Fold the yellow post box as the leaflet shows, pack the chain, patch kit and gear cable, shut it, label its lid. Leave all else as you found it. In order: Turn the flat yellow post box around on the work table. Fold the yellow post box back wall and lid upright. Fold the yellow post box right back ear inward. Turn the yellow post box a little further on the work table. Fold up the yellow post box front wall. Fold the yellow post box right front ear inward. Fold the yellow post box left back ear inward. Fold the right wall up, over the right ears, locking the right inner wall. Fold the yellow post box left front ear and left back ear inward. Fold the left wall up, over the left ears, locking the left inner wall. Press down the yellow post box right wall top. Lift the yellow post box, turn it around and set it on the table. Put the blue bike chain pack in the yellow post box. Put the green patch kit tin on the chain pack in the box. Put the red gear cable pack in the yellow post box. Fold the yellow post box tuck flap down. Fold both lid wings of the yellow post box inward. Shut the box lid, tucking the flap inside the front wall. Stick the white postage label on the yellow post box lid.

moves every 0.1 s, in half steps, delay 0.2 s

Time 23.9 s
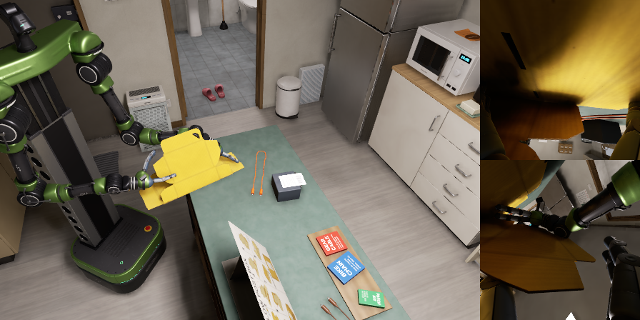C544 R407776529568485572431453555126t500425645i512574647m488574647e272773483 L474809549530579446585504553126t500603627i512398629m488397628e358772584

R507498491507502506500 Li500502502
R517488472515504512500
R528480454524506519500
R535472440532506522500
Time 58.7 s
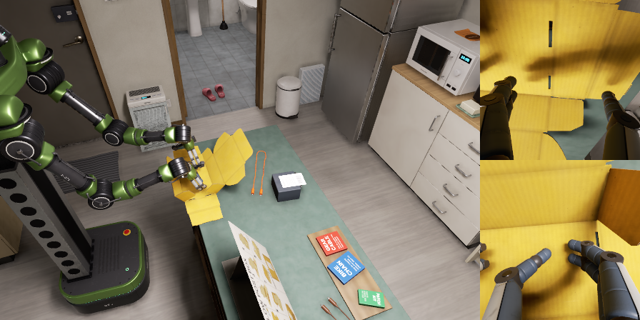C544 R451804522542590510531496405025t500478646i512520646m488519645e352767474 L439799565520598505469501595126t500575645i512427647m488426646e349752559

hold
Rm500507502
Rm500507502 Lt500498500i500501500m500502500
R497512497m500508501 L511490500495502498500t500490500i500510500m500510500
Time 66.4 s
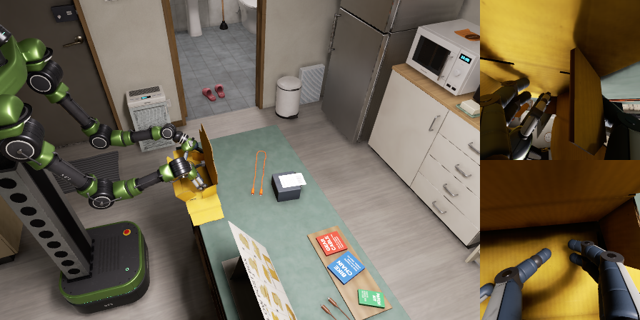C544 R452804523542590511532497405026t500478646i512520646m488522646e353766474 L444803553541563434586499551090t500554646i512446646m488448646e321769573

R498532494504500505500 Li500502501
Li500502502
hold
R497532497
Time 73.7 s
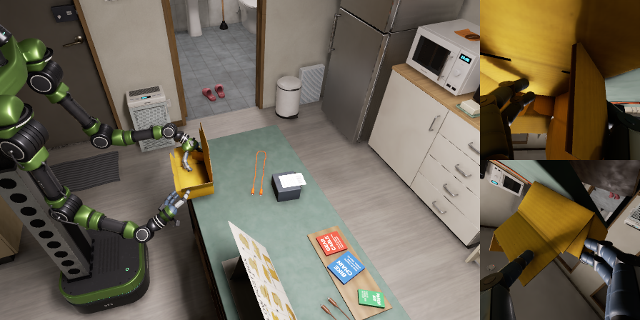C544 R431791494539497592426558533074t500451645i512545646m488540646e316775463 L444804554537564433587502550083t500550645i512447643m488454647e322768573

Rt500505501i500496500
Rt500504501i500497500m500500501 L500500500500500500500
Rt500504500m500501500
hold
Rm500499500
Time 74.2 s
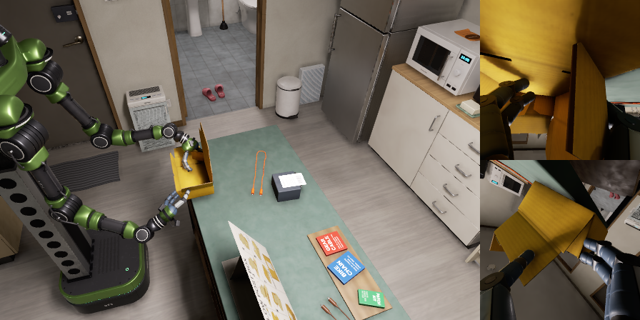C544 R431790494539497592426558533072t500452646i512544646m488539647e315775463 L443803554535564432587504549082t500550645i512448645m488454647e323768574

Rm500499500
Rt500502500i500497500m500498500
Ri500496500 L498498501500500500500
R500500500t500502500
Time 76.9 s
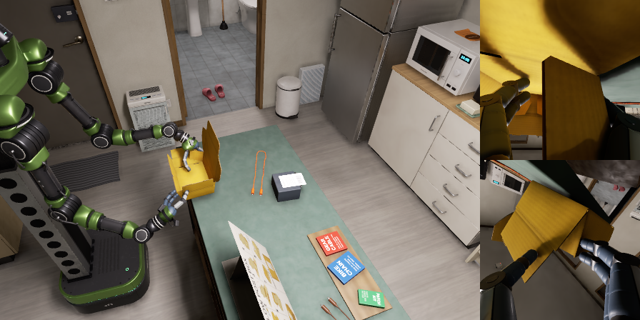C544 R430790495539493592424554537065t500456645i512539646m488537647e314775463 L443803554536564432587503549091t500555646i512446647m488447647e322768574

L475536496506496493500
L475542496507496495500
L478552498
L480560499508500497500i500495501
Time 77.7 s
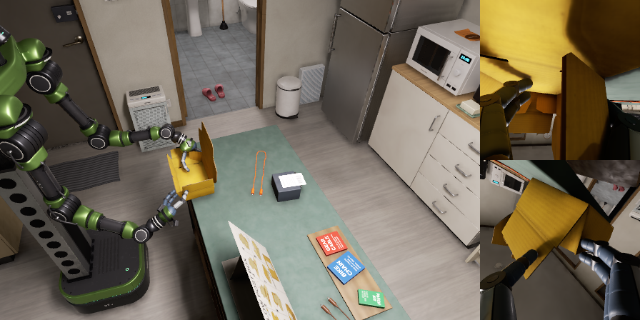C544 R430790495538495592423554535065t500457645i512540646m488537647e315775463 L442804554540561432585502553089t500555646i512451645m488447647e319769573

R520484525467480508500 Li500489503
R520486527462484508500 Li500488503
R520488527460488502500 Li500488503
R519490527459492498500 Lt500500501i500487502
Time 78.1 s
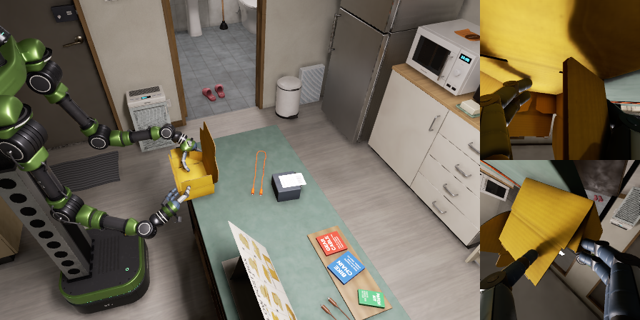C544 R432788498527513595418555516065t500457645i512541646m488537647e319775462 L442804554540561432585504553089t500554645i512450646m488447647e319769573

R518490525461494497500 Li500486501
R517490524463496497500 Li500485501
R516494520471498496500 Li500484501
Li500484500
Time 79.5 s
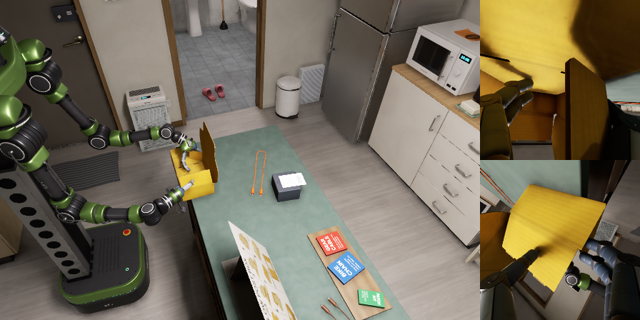C544 R435786503524542588419558494067t500457645i512545646m488537647e322775462 L441804553540561432585504553087t500556645i512453645m488451647e319770573

Lt500474497i500518500
Lt500483499i500513501m500505500
Lt500491500i500509502m500493501
R502502506 Lt500495501i500506502m500488501
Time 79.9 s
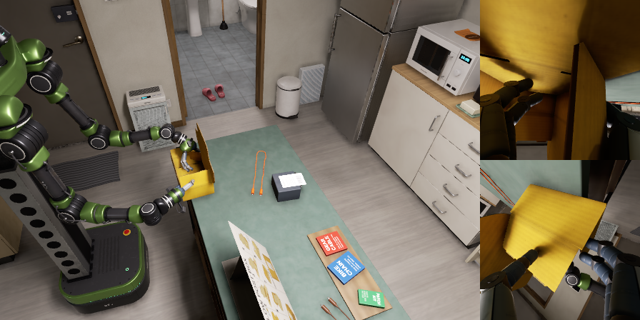C544 R435786503523542588419558494067t500457645i512546646m488537647e322775462 L441804553540562432585504553070t500547645i512452645m488468646e319770573

Lt500498501i500504503m500489501
R499502509490498495500t500506500i500489500m500496499 Lt500500501i500501502m500491500
R492504518469498486500 Lt500501500i500500502m500493500
R488506526451496484500 Lt500501500i500499502
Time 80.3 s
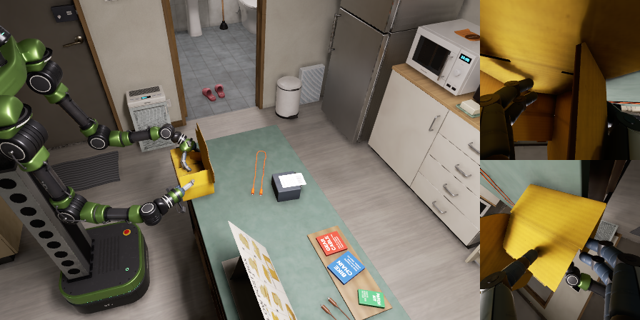C544 R435786503524544586419559492065t500458645i512545646m488536646e323775462 L441804553540562432585503553080t500551646i512453645m488454647e318770573

R490510529441492490500 Lt500498500i500500502m500499500
R495512527439492501500 Lt500493500i500503502m500503500
R498514524442492511500 Lt500489500i500506502m500507500
R501516521447496517500t500505499i500492500m500497500 Lt500489500
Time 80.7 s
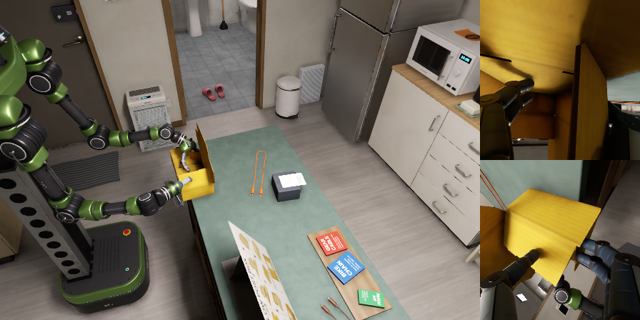C544 R433787506523569568423556470058t500461645i512539646m488534646e322775463 L441804553540562432585503553081t500551645i512454645m488453647e318770573

R502518516453498522500 Lt500488500i500509502m500507500
R505518513456502525500t500505500i500493500m500496500 Lt500492500i500507502m500502500
R506518511458504526500m500497500 Lt500494500i500506502m500499500
R505518509463502520500t500505500i500494500m500497500 Lt500496500i500505502m500497500
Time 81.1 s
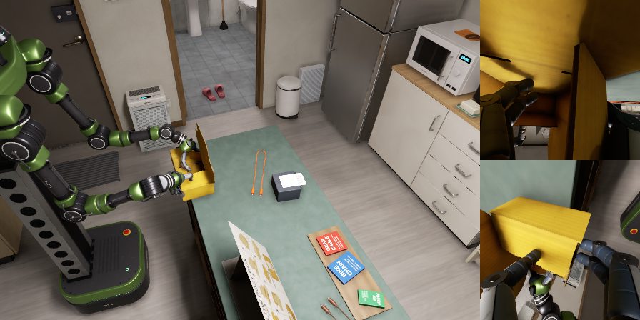C544 R433789508515586549418539457053t500463645i512536646m488531646e329774464 L441804553540562432585503553076t500549645i512453645m488460647e318770573

R506516504467496508500t500505500i500493500m500497500 Lt500497500i500504502m500496499
R504518500471486496500t500505500i500492499m500496500 Li500503502
R505522496471478490500t500506500i500491499m500495500 Lt500497500m500497500
R506522493470474488500t500507499m500494499 Li500502502
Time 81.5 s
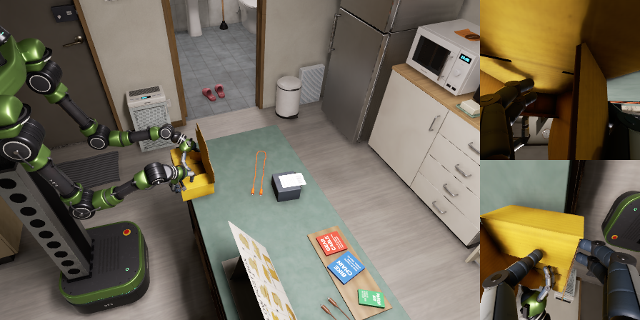C544 R434789508511594532417526450051t500465644i512535647m488530646e335773467 L441804553540561432585503553079t500551645i512454645m488456647e319770573

R506524493468474488500t500505500i500492499m500497499 Lt500497500i500501502
R508524493467474486500t500504500i500493499m500498500 Lm500499500
R508524493467472486500m500499500
R510526492467472486500t500506500i500490499m500498500
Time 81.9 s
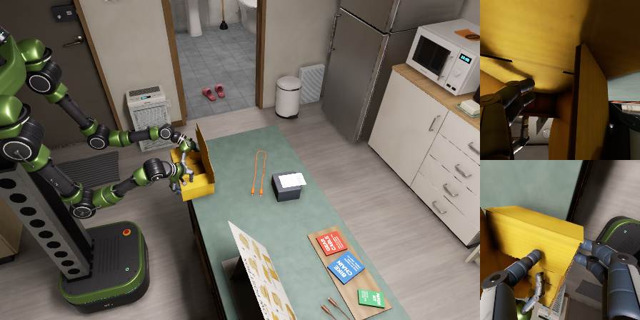C544 R434790507518597518427525436053t500463644i512538647m488528646e334773467 L441804553540561432585503553081t500552645i512454645m488454647e318770573

R510526492470474488500t500510499i500486498m500495499
R510518498478480491500t500513498i500483497m500492498
Rt500508499i500487498m500494499 Lt500497501
R505508502493494498500t500502500i500494499m500496499
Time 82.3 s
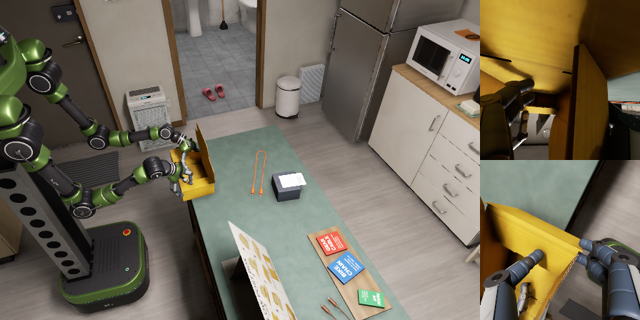C544 R435792505524597505439519423045t500469644i512533646m488529646e334773468 L441804553540562432585503553081t500551645i512454645m488454647e318770573

Rt500498501i500497500m500498500
Rt500497501i500498500m500499500 Lt500496500i500502502
Rt500496501i500499500m500499500 Lt500494500i500504502m500502500
Rt500498501i500497500m500498500 Lt500493500m500503500
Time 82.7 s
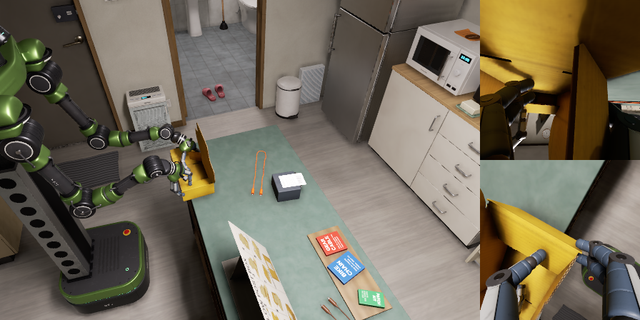C544 R435792505525597503441518421044t500470644i512532646m488530646e334773468 L441804553540561432585503553081t500552645i512454645m488454647e318770573

R504514500496494506500t500508499i500491499m500491499 Lm500502500
R504522499493492509500t500517496i500484497m500484497 Lt500495500i500503502
R503528497490490512500t500518495i500485496m500484496 Lt500496500m500499500
R501532497488490513500t500519495i500483496m500481496 Lt500497500i500502502
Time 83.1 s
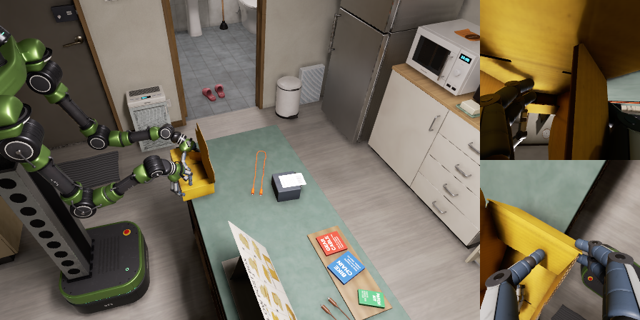C544 R435793505523597502442515420039t500472644i512528646m488528646e335773468 L441804553540561432585503553079t500551645i512454645m488456647e318770573

R504536499488492513500t500514495i500485496m500482496 Lm500498500
R504536499490494514500t500511496i500487497m500483496
R504534500492496512500m500484496 Lt500497501i500501502
R504532500493498511500t500507498i500490497
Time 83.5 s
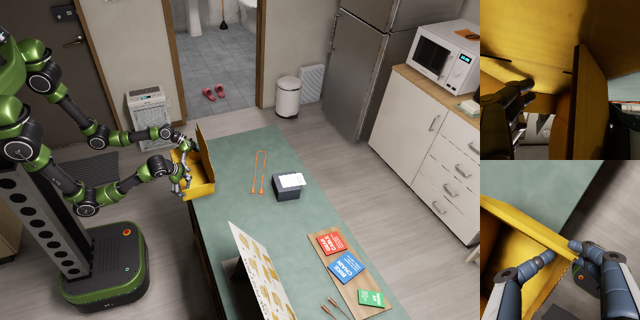C544 R434796503516599496445506417017t500485640i512518643m488522644e338772469 L441804553540561432585503553081t500552645i512454645m488454647e318770573

R502536499m500485496
R501536497t500508498i500489497m500485496 Lt500495500i500502502m500501500
R500536496t500509497m500485496 Lt500491500i500505502m500503500
R500536494 Lt500490500m500504500
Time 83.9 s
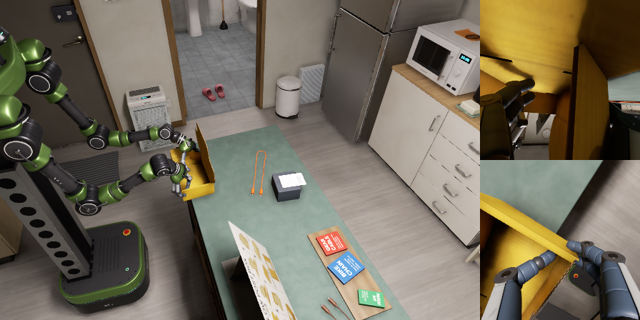C544 R434796503513599494446502416017t500485640i512518643m488520644e340771470 L441804553541561432585503553081t500552645i512455645m488454647e318770573

R499536492 Lt500491500
R499536492 Lt500493500i500504502m500501500
R498536490 Lt500495501i500503502m500498500
Lt500496501
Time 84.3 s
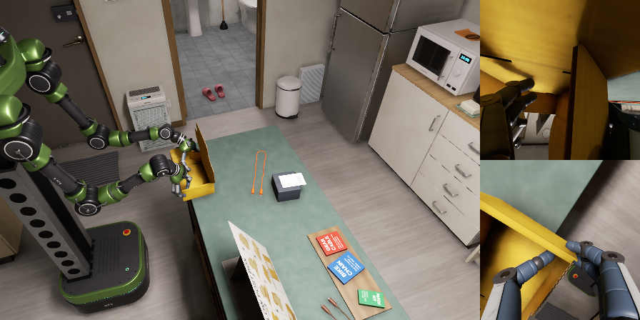C544 R433797503514599494447502415017t500483640i512516643m488518644e339772470 L441804553540561432585503553078t500551645i512454645m488457647e318770573

R501538491 Li500502502m500497500
R501538491 Lt500497500
R501542491
R502544493
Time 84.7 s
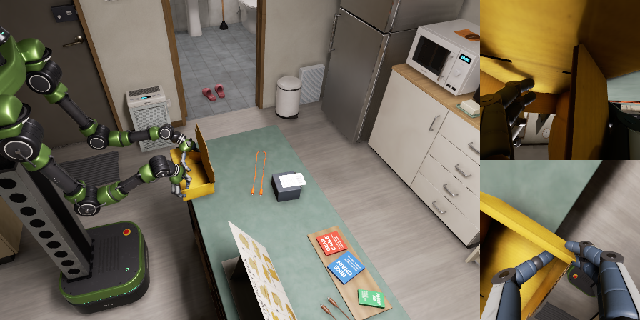C544 R433797503514599494447503415016t500482640i512515643m488516643e339772469 L441803553541561432585503553080t500552646i512454645m488455647e318770573

R502546493 Lt500496500
R504550492
R503550490 Lt500495500
R503550490
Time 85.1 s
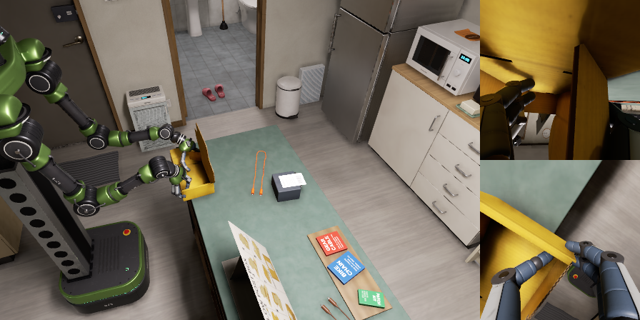C544 R433799503514599495447503415017t500482640i512517643m488515643e338772469 L441803553541561432585503553081t500552645i512455645m488454647e318770573

R505548490
hold
Lt500496501
Li500501502m500499500
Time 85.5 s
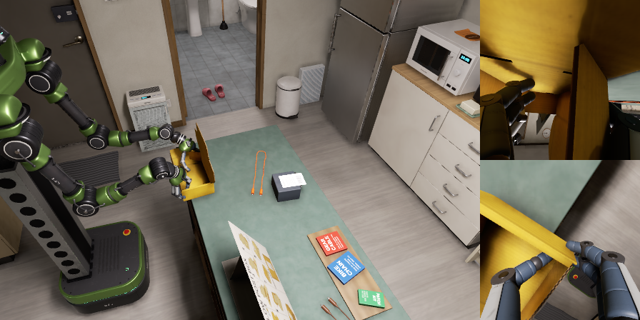C544 R433800503514599495447503415017t500482640i512517643m488514643e337772469 L441803553541561432585503553081t500552645i512455645m488454647e318770573

hold
R505534492 Lt500495500i500502502m500501500
Lt500492500i500504502m500503500
Lt500491500i500505502m500504500
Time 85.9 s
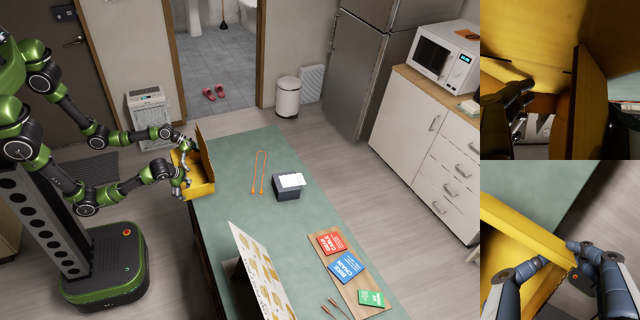C544 R432801503514599494447502415016t500482640i512516643m488513643e337772469 L441803553541561432585503553080t500552646i512454645m488454647e318770573

R508530493 Lt500492500m500502500
R510530492 Lt500494500i500504501m500499500
R511528494 Lt500496500i500503501
R514524497 Li500502501m500498500
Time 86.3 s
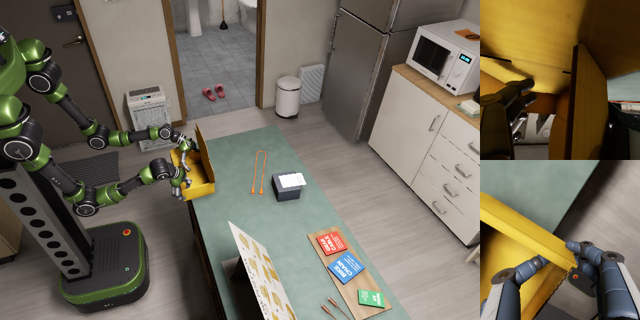C544 R433801503513599494447502415016t500482640i512517643m488514643e337772469 L441803553541561432585503553079t500551645i512454645m488457647e318770573

R515520499 Lt500496501m500498500
R515512501 Lt500496501i500501502
R515496501 Lt500497500
R513474500 Lt500496500
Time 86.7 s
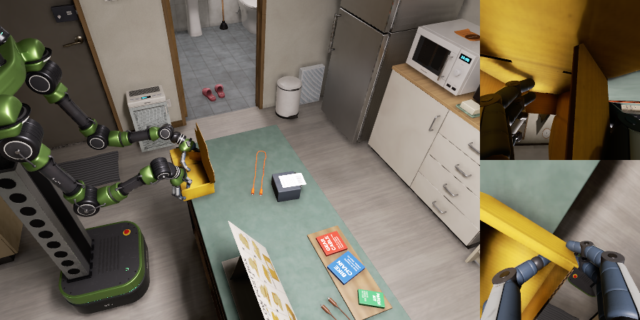C544 R433801503512599494446501416016t500483640i512517643m488515643e338772469 L441804553541561432585502553081t500552645i512454645m488455647e318770573

R510440498t500509497i500491497m500492497 Lt500494500i500503502m500501500
R508400499t500512496i500486496m500487496 Lt500496500i500503502
R508392499499494498500t500509498i500488497m500488497 Li500503502m500500499
R515418501499480496500t500502501i500493499m500491498 Lt500498500i500502502m500499500
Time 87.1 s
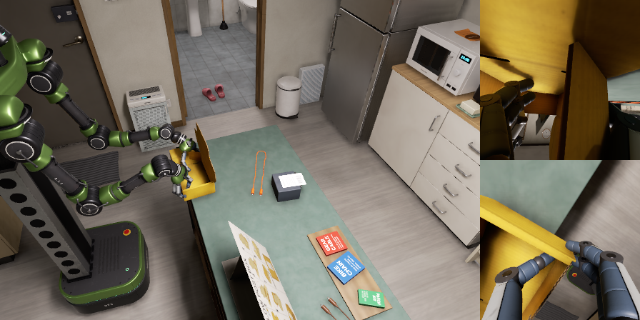C544 R434793502512599493446500416009t500489639i512514644m488514644e342771470 L441804553540562432585503553079t500550645i512453645m488455647e318770573

R522454501499466492500t500497503i500499501m500494499
R523486498499458492500t500485507i500514505m500514505
R522498496498456490500
R516502498500468494500t500489504m500512503 Lt500498500
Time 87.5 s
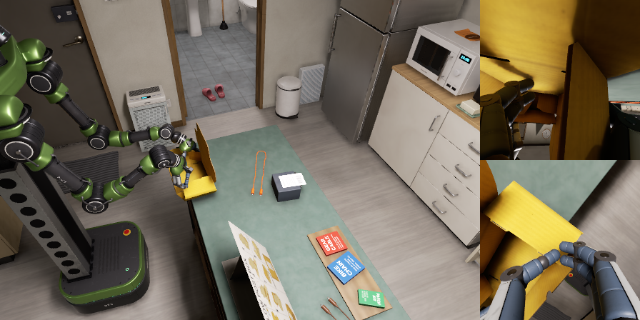C544 R437782502517598495463502407011t500485643i512514645m488513645e348769471 L441804553540562432585503553080t500551645i512453644m488454647e318770573

Rt500493502
Rm500502500
hold
R501500502t500498500 L501502502500500500500
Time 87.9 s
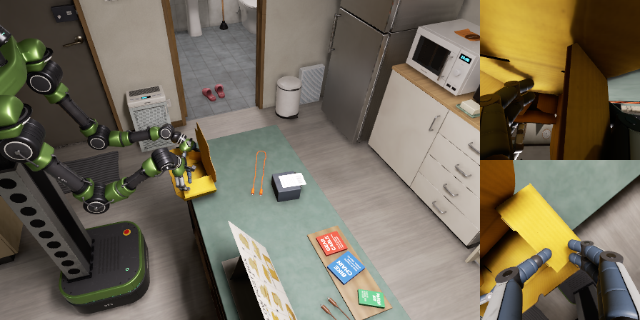C544 R439782502520598497473503404026t500477646i512520647m488521647e349769470 L441804553540562432585503553080t500551645i512453644m488454647e318770573

hold
Li500501502
Rt500499500
hold
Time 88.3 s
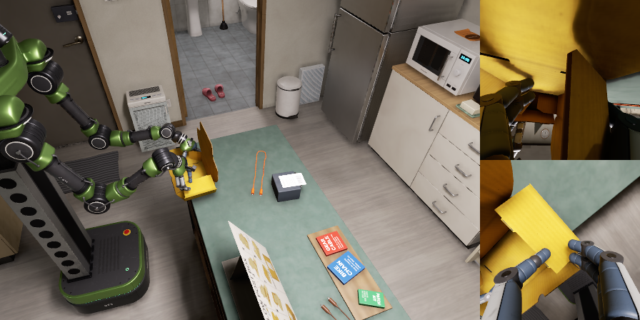C544 R440782502520598497473503404027t500477646i512521647m488521647e349769470 L442804554539561431584506553081t500550645i512452646m488454647e319770573

hold
Rt500501500 L491508499508502493500
R500502500t500502500 L484516502514504491500
R502504499499492498500 L482518502516504492500i500504500
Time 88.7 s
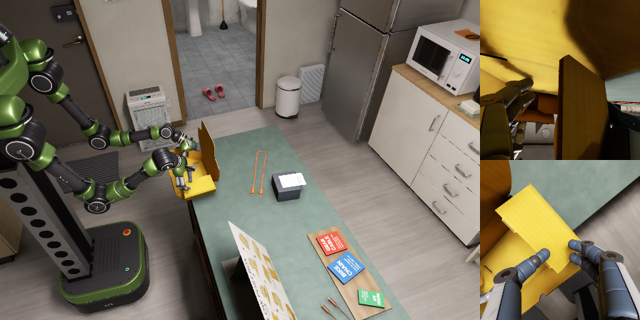C544 R439782502520598497473503404027t500477646i512521647m488521647e349769470 L441803554540561432585502553081t500550645i512452646m488454647e318770573

R505506496498482494500
R511506496497472492500t500501500 L488522502509502497500
R518506496498464490500 Li500502501
R524506495498458490500
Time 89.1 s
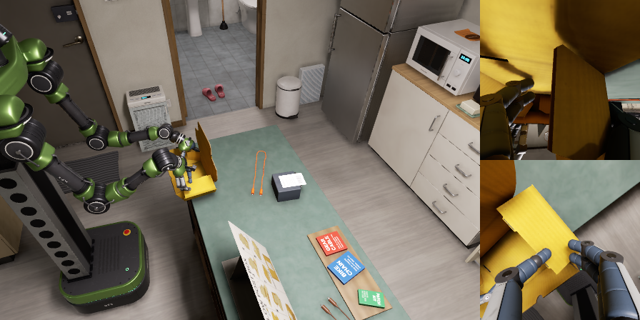C544 R440782501523597499483503401025t500479645i512521647m488521647e349768470 L440803554541563434585499552080t500551645i512453646m488454647e316770573

R524504495498454490500
R524504495498454490500t500499500
R524502495500456489500
R522504496500456489500
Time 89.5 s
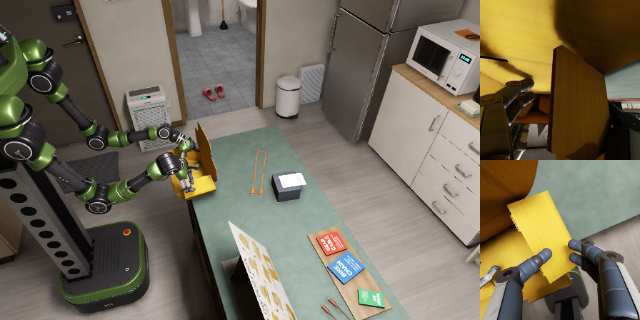C544 R444783500528596504507502400025t500479645i512521647m488521647e353767469 L440803554541563434585499552080t500551645i512453646m488454647e316770573

R522506496498458490500t500499500 Lm500499500
R516516496499466492500
R510530498t500499500
R502536499
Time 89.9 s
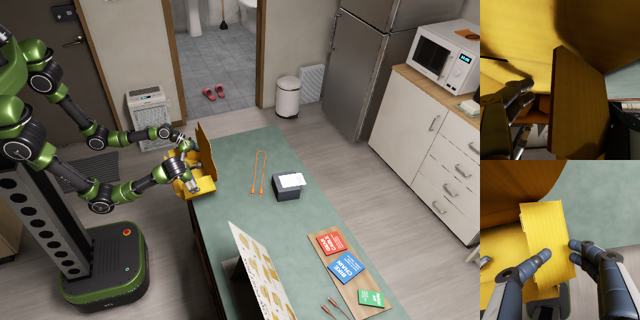C544 R448784500532594511531501405025t500479645i512521647m488521647e357765468 L440803554541563434585499552081t500551645i512453646m488453647e316770573

R500542500
R498540501t500494503
R498536501t500491505
Rt500486506
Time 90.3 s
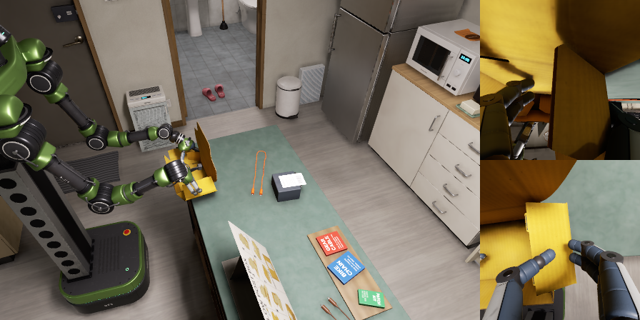C544 R449786500534593514535501406017t500487641i512521647m488521647e357765467 L440803554541563434585499552081t500551645i512454646m488453647e316770573

Rt500484507
Rt500482506
Rt500482505
Rt500482505
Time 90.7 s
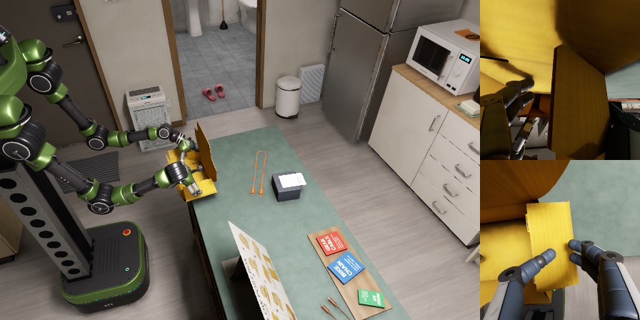C544 R449788499533593513535501406020t500484644i512521647m488521647e356766467 L440803554541563434585499552081t500551645i512453646m488453647e316770573

Rt500482505
Rt500481505
R498522505t500481504
R498526507t500480504
